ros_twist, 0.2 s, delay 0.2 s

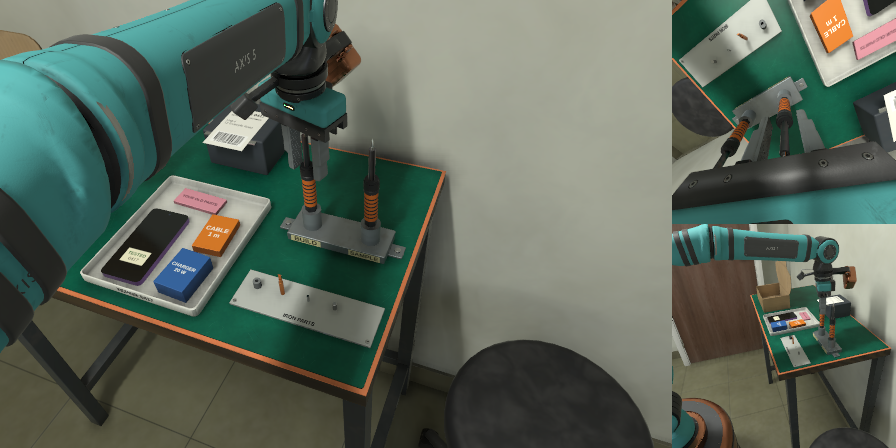R 766 -13 137, 0 0 -100, 38 92 0, 36. Camera 238 -217 582, 67 21 -71, 27 -96 -3

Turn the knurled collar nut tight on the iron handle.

twist: {linear: {x: 0.000, y: 0.001, z: 0.088}, angular: {x: 0.00, y: 0.00, z: 0.00}}
gripper: {position: 0.036}
